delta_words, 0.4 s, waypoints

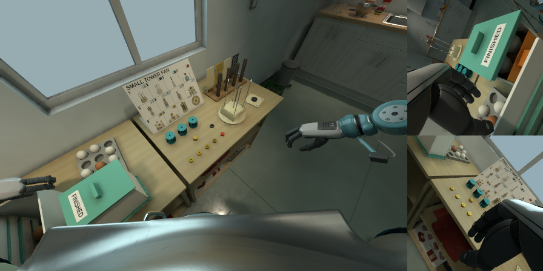R 336 422 249, -2 100 3, -89 -3 46, 25, tips 15 27 125, 21 67 125, 5 67 125. L -525 454 107, -9 96 28, -91 3 -42, 44, tips 15 -18 125, 21 -76 126, 4 -77 126. Base. Head -3 55. Camera 675, 0 82 58, 100 0 0

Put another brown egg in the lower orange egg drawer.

R right 0 open 1t500500499i500500500m500500500 L right 10 down 29 away 39 tipnear 1 cw 16 open 1t500501500i500500500m500499500
